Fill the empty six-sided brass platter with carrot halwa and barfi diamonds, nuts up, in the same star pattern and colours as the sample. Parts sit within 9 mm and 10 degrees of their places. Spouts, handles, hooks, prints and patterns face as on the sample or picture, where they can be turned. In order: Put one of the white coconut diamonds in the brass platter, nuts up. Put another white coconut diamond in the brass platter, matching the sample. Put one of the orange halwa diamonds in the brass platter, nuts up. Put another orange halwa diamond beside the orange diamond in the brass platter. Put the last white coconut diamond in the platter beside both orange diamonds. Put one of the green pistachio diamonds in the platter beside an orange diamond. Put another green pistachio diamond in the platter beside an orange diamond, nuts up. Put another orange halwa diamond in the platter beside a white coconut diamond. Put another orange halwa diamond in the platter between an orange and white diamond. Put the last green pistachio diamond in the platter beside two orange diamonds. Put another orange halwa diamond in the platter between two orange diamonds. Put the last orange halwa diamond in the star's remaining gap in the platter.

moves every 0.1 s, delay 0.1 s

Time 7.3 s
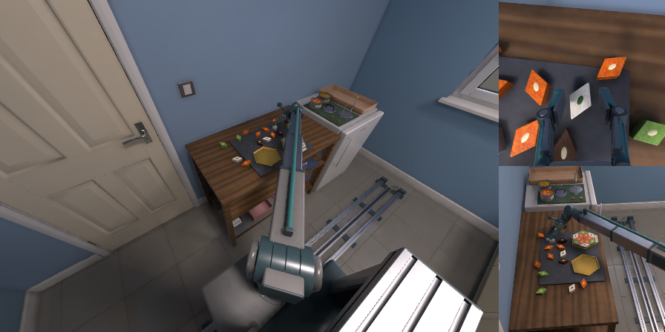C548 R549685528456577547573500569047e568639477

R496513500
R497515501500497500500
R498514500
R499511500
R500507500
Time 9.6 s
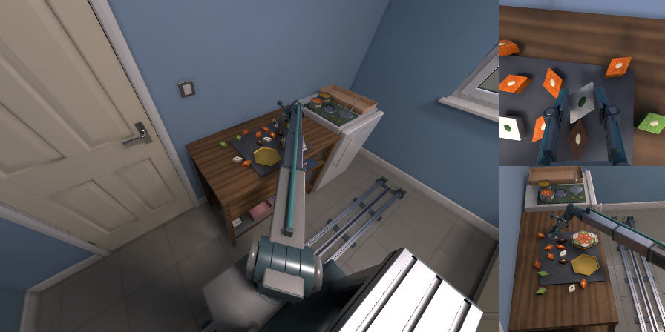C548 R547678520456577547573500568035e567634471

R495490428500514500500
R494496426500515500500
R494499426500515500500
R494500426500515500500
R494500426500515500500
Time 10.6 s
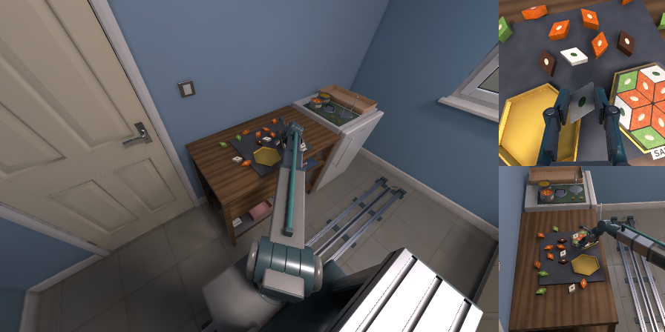C548 R543675463478576561594500534035e551630408

R495515439500512500500
R497520455500509500500
R498519472500506500500
R499513487
hold
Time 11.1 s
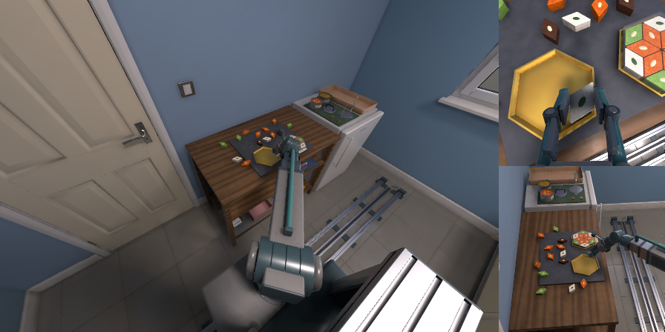C548 R542681444487576563598500521035e544634384

R500503498499500500500
hold
hold
hold
R500503499
R500506498
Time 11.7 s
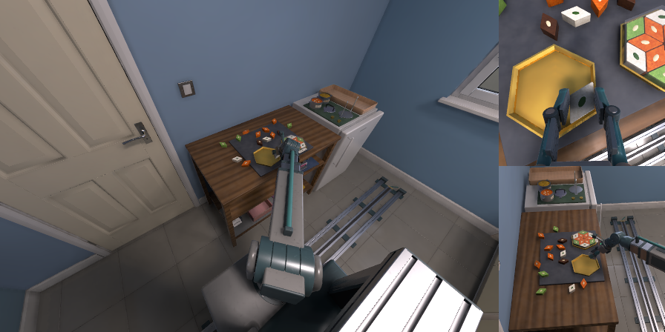C548 R542682443487577563598500520035e544636383

R500512498
R500515498
R500517499
R500516499
R500512500
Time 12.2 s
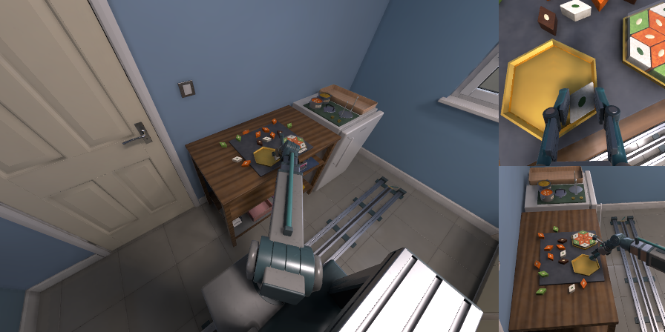C548 R542686442487577563598500521035e544639382

R500509500
hold
hold
hold
hold
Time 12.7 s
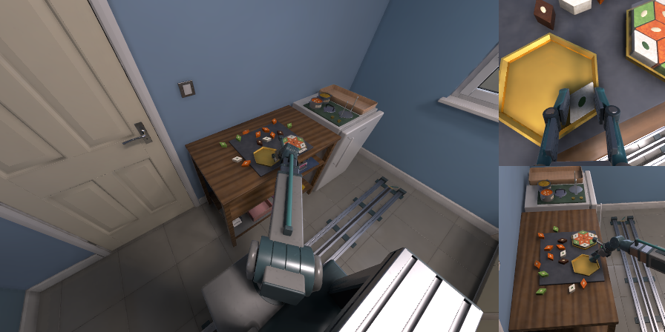C548 R542690442487577563598500520035e544642382

R500500500500500500507
hold
hold
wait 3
R500497500
R500491500
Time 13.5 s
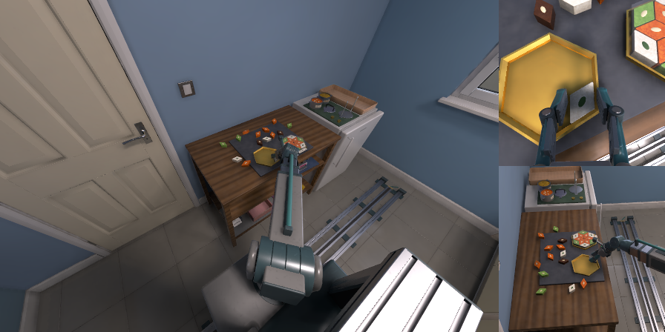C548 R542690442487577563598500520042e544642382

R499482505500497500500
R497474513500492500500
R494472524500487500506
R491476534500482500500
R489483541500478500500
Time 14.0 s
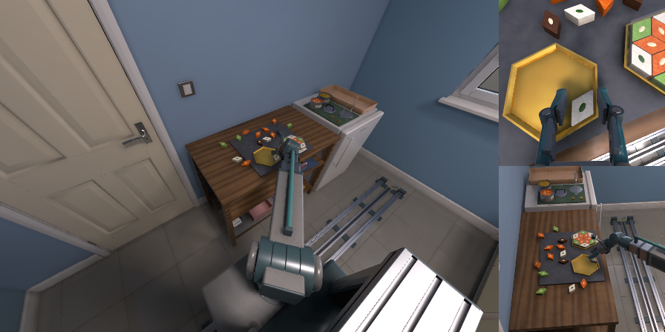C548 R541683445483577562596500526042e545636386

R489490544500476500500
R489494545500475500500
R489496546500475500500
R488498546500475500500
R488500546500475500500
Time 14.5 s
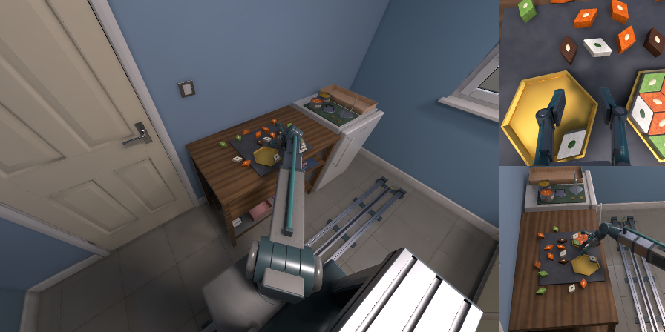C548 R537678461465577554584500554048e550633407

R488502545499475500500
R488503545499475500500
R488505545500475500500
R488509544500476500500
R490513538500479500500
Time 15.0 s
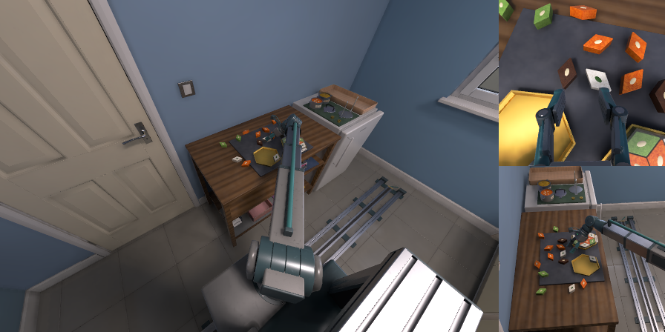C548 R532679479450577539561500579048e555633433

R492516529500484500500
R495515518500489500500
R498510509
hold
hold
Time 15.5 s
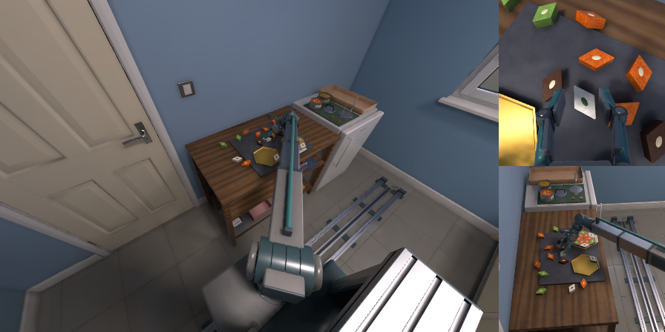C548 R529684490443578527543500590048e556638450

hold
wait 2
R500505501
R501510501
R501515501
R500516500
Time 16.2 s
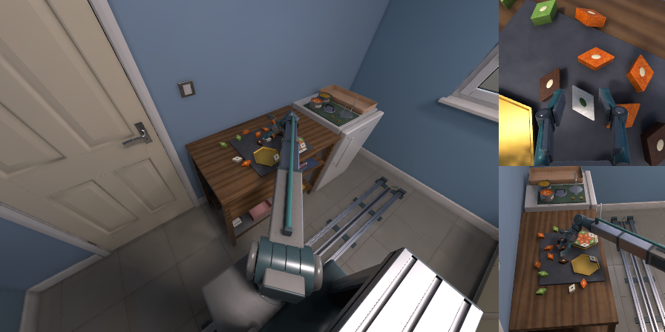C548 R529686490443578527543500590048e556639451

R500514500
R500511500
hold
hold
hold
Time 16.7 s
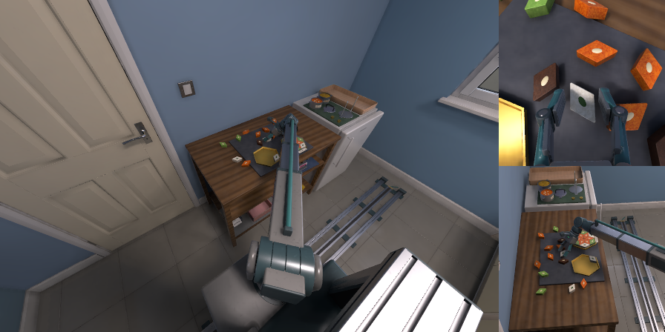C548 R529691491443577527543500590048e556644451

hold
R500500500500500500486
hold
hold
hold
hold
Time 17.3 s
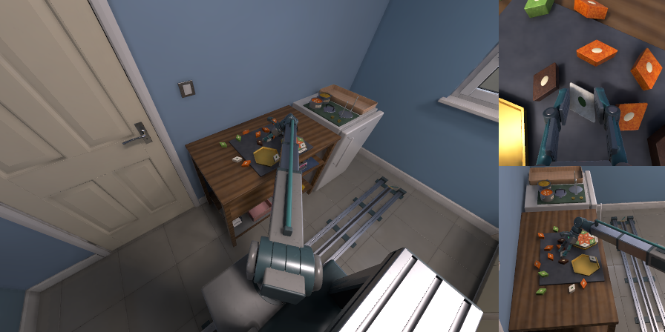C548 R529691491443577527543500590035e557644451

hold
R500496500
R500490500
R499478496
R497465490500499500500
R494461475500497500500
R490467458500494500500
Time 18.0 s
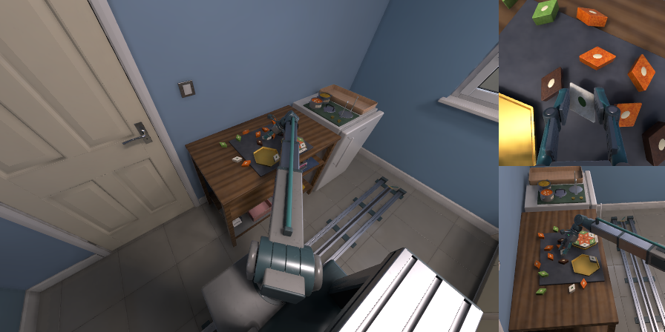C548 R529684489443577527542500591035e556639450

R487480443500492500500
R485494435500491500500
R486505440500492500500
R489513455500494500500
R493515472500496500500
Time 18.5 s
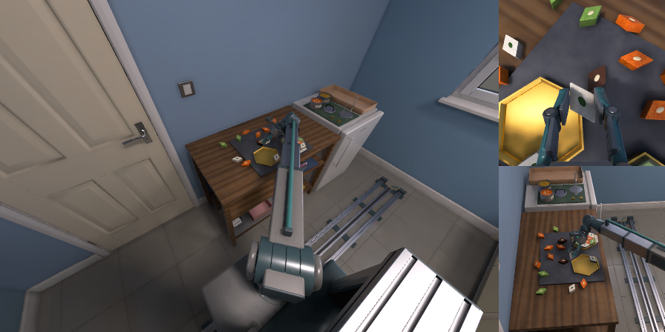C548 R524678468441578521533500594035e553632433

hold
hold
hold
hold
R500504499
R500507499
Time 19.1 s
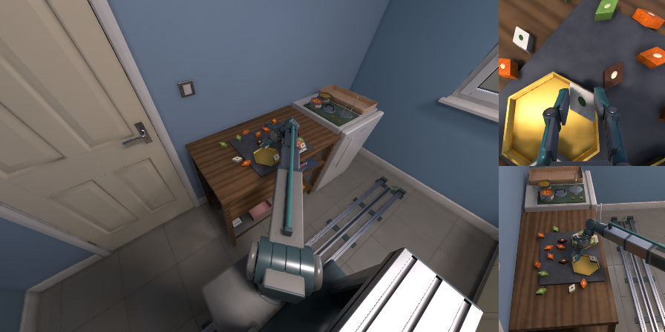C548 R523682463440578520531500595035e552636427

R501512499
R501515499
R500517500
R500516500
R500513500
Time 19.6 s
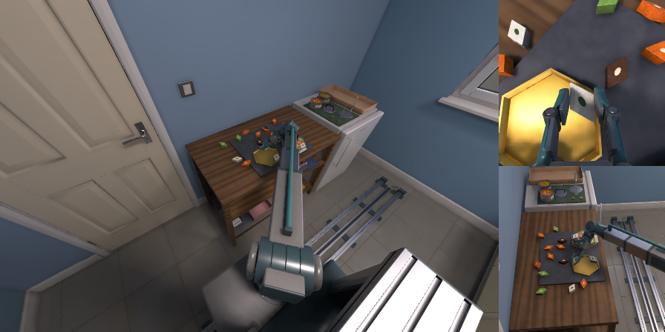C548 R523687463440578520531500595035e552639427

R500509500
hold
hold
hold
hold
R500500500500500500507
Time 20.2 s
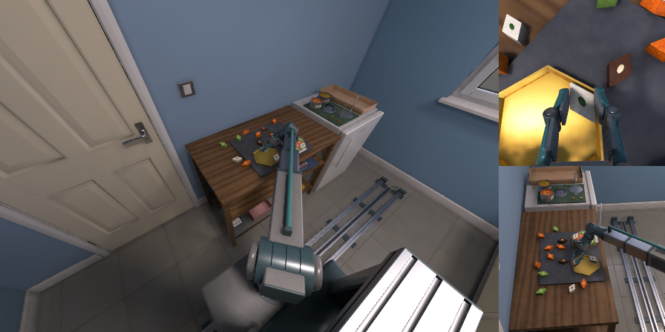C548 R523689463440578520531500595035e552642427

hold
hold
hold
R500496500
R500489500
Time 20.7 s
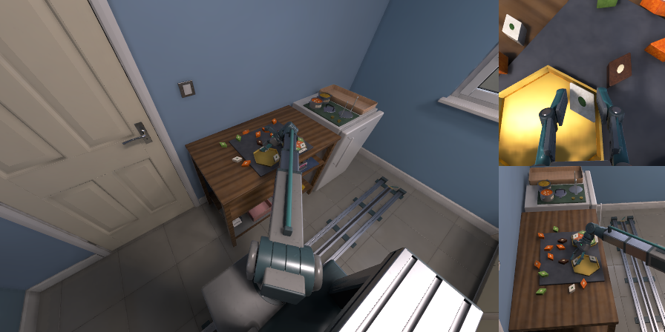C548 R523689463440578520531500595042e552642427

R497480506499501500500
R490470516498504499500
R482468530497507498536
R473473544495511497500
R466481554495513496500
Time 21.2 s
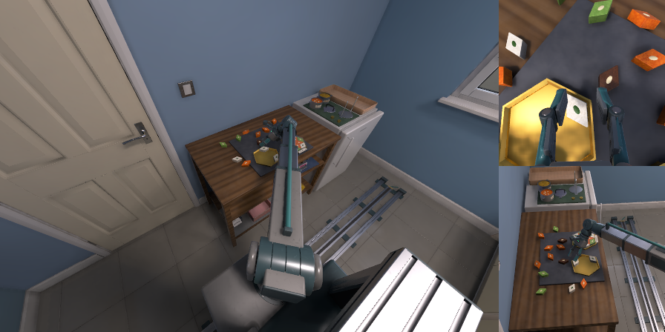C548 R520681468442579521535501594042e549635430

R463490561494515495500
R461495563494515495500
R461498564494515495500
R461500563494515495500
R461501564494516495500
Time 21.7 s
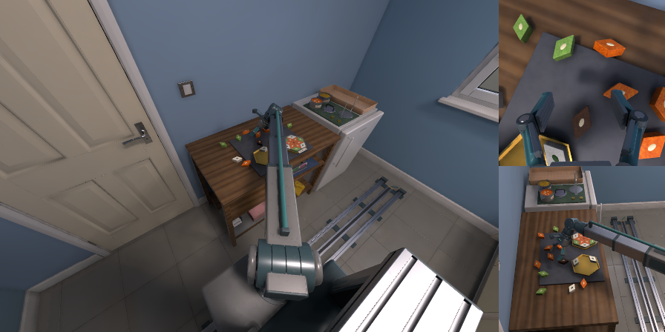C548 R505677491451584524552506585078e533629450

R461503563494516495500
R462507562494515495500
R467512553495513496500
R475516540496510497500
R485515525
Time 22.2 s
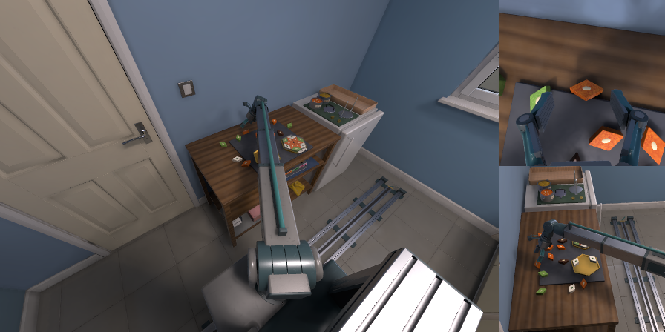C548 R491680514462589525568509572078e515628473

R492511513499503499500
hold
hold
hold
hold
R501506498
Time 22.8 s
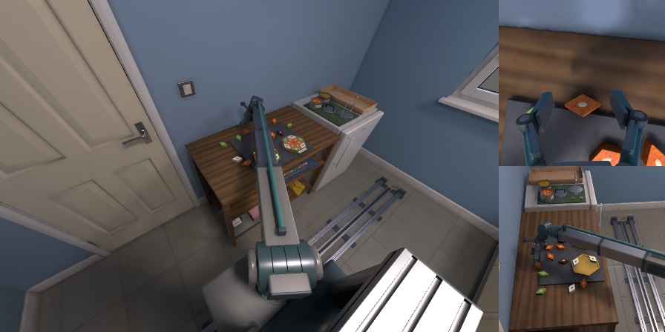C548 R488683519464590525571509569078e510631480

R501513497500501499500
R501519496
R501520496
R502519495
R503517494
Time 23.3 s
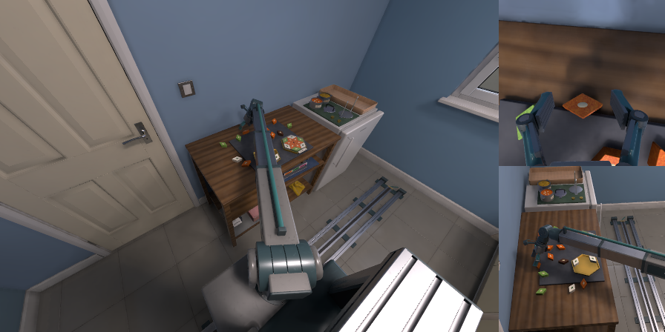C548 R489688518465590526572508569078e510635479

R504514495
R503510496
R502506498
hold
hold
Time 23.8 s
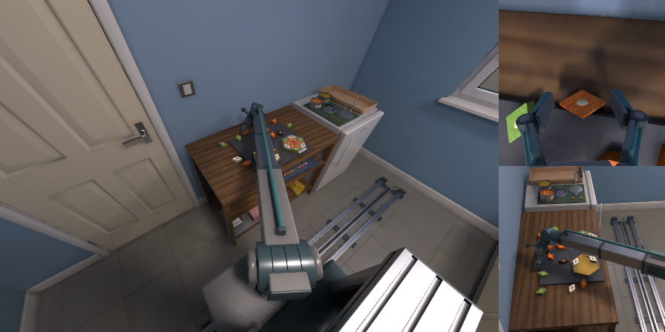C548 R490693516465590526572508569078e511639477

hold
hold
R500500500500500500486
hold
hold
hold
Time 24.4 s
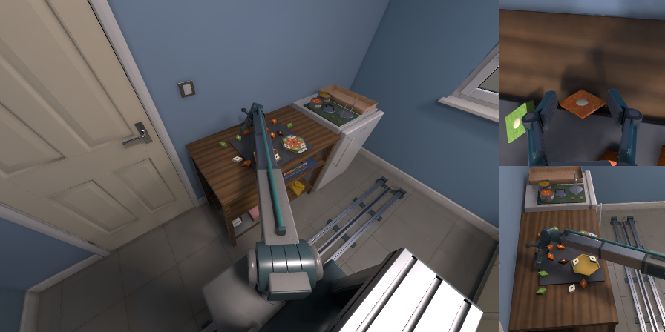C548 R490693516465590526572508569066e511640477

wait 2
R500496500
R500488500
R501475497
R503461492501499501500
R509455479502497503500
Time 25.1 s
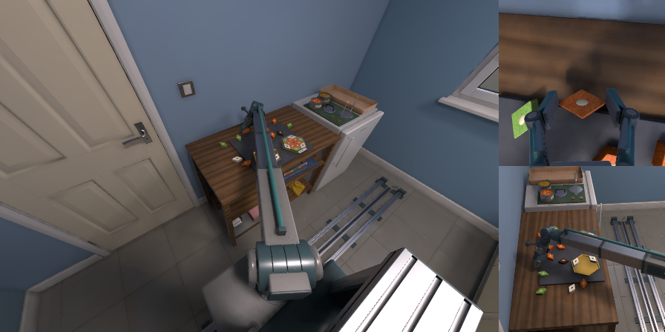C548 R490689516465590526572508569066e511637477

R516457463504494505500
R522466448506491507500
R526478438507489508500
R528488433508488509500
R529494431508488509500
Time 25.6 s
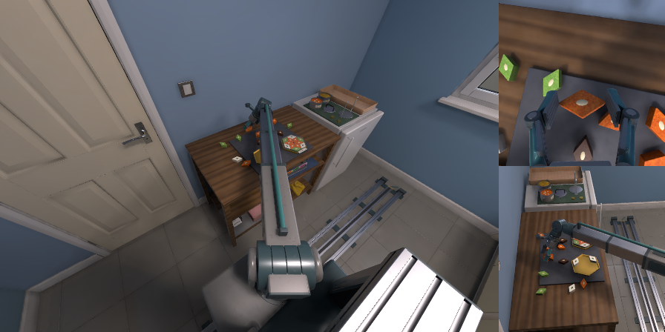C548 R497675500456586528565509576066e520626462

R529498430508488509500
R529499430508488509500
R529500430508488509500
R530500430508488509500
R529501430508488509500
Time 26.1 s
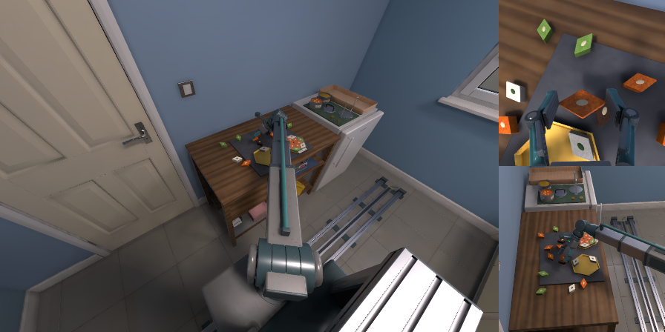C548 R508674473442576528551507586066e537629435

R530502430508488509500
R529506431508488509500
R529512433508488509500
R524518443507490508500
R518522458505492505500
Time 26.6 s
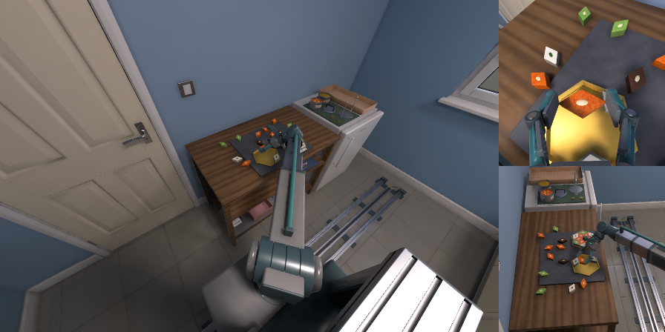C548 R520676446429565526536502593066e552636410

R510521475503495503500
R505514488
R502507495
hold
hold
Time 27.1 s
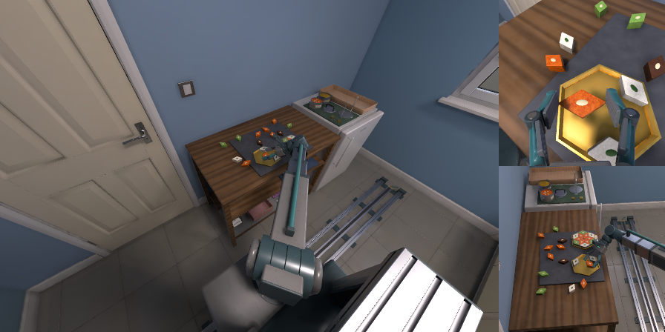C548 R523682438425561525531499595066e558643400

hold
R500504500
R500508500500499501500
R500513501
R500516501
R500517500
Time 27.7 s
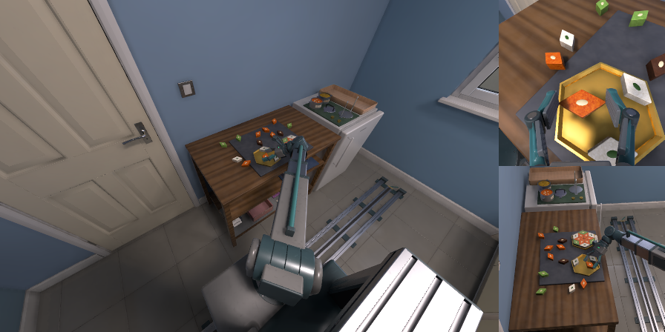C548 R523685438424561524530500595066e559645400

R500515500
R500512500
R500509500
hold
hold
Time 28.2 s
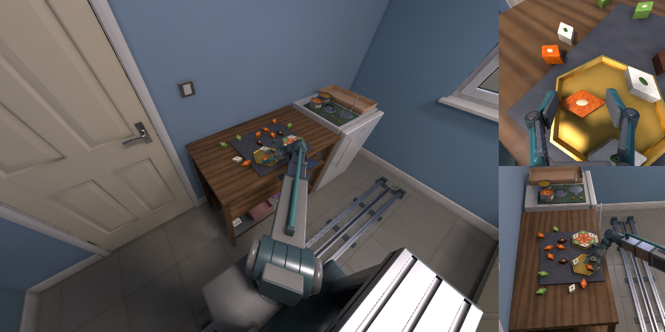C548 R523690438424561524530500596066e559650401

hold
R501501500500500500508
hold
hold
hold
R500500500
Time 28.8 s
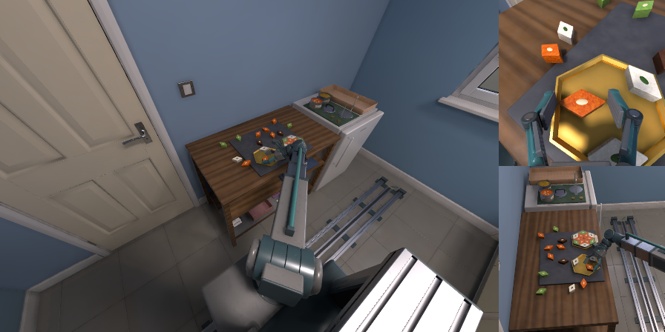C548 R523690438424561524530500596074e559651401

hold
R500496500
R499489500
R493480498500498498500
R481471496502496496500
R464470491504492492473
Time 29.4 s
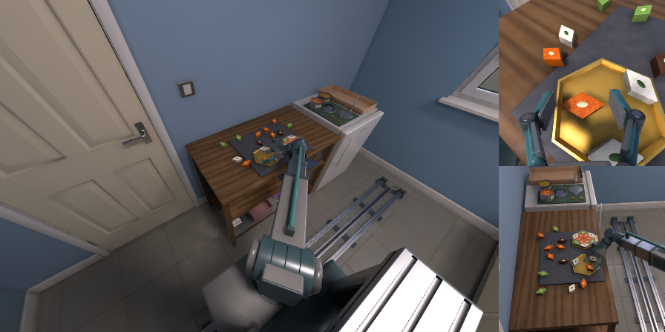C548 R523687438424561523529499596074e559648401

R448476488506488489500
R436486484507486486500
R431495484507484485500
R437502485507486486500
R450506488505488489500
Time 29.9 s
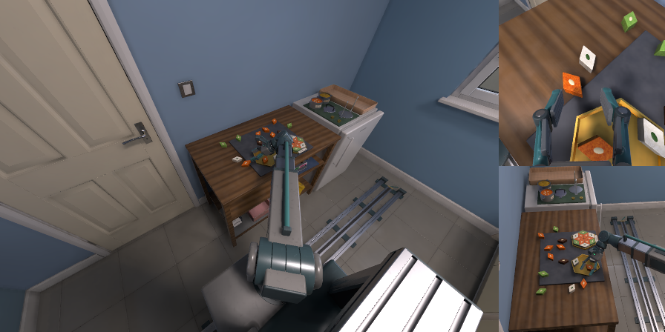C548 R502680433432571517512489599047e540637399

R467508491504492493500
hold
hold
hold
hold
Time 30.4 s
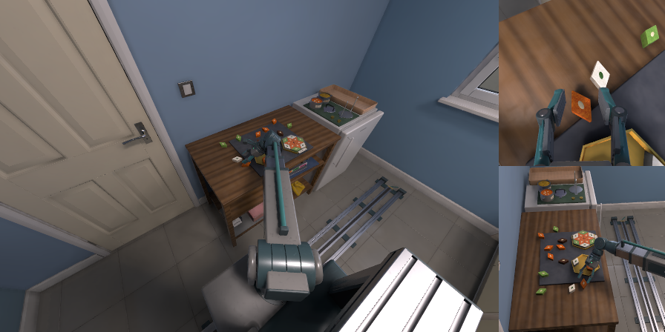C548 R491682430437576514502484599047e526636397

hold
R500506501
R501512501499500500500
R502518501
R503520501
R503519501499500500500
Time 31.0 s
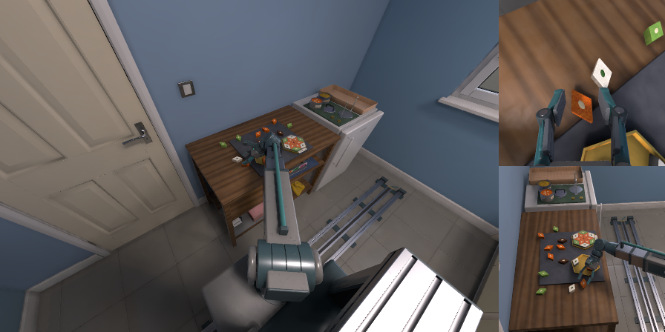C548 R491685430437576513502484599047e526638398

R503518501
R503514502
R502511502
hold
hold
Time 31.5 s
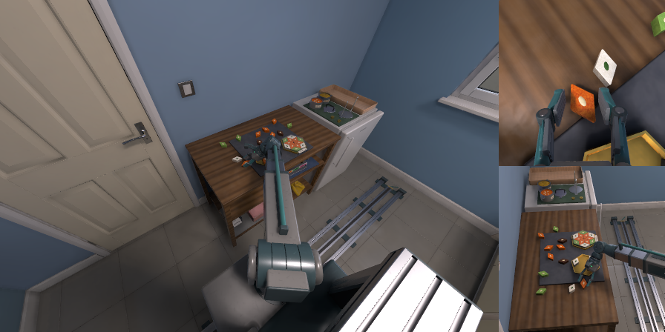C548 R492691431436576513502485599047e527644399

hold
hold
R500500500500500500487
hold
hold
hold
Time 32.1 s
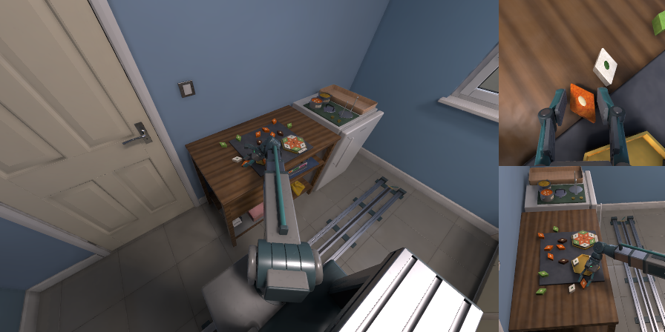C548 R492692431436576513502485599039e527644399

R500499500
R500495500
R501488500
R502476500
R506466503499502501500
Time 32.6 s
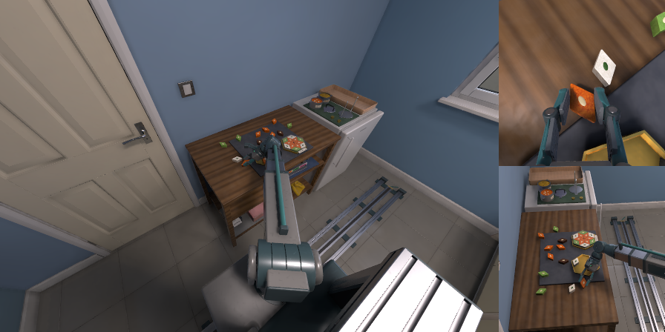C548 R492690431436576513502485599035e527643399

R517462509498505505500
R530465517496510508500
R542476524495513512500
R549487528494515514500
R550498528494515514500
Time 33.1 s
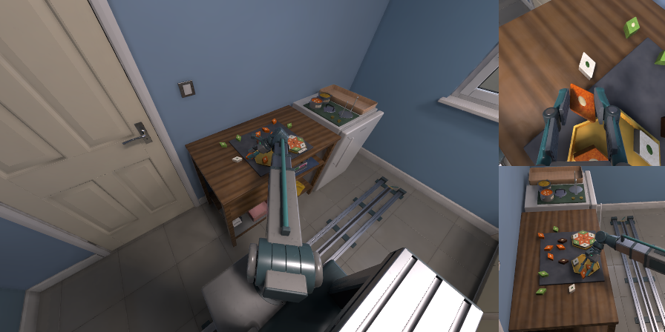C548 R502678436432571516513490599035e535635401

R548506527494515514500
R537513520495512510500
R525515514497508507500
R513512507
hold
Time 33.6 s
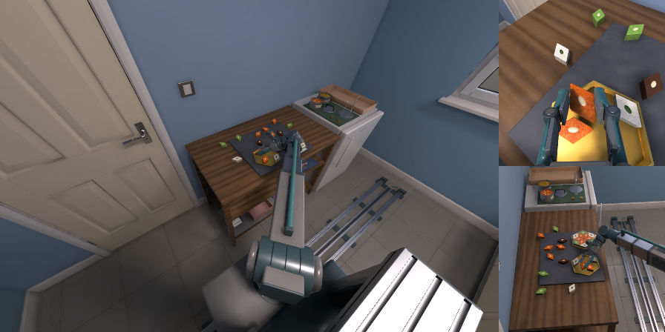C548 R517681444425562524530499596035e552641407

R502503501
hold
hold
R500504500
R500507500
R500512500
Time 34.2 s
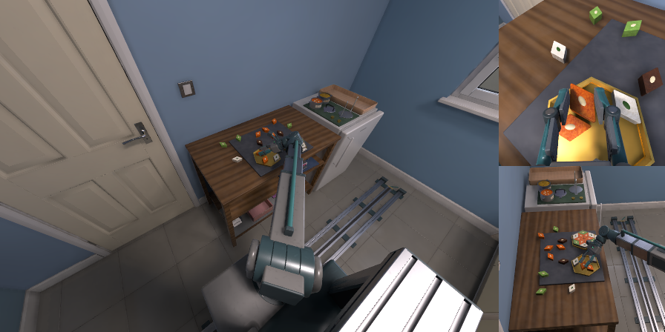C548 R518682445425561524530500595035e554643407

R500515500
R500517500
R501516499500501500500
R501513499
R501509499
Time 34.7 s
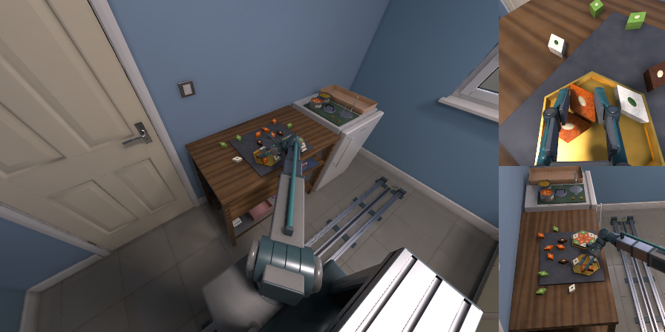C548 R518688445425561524531500595035e554648407

hold
hold
hold
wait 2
R500500500500500500507
hold
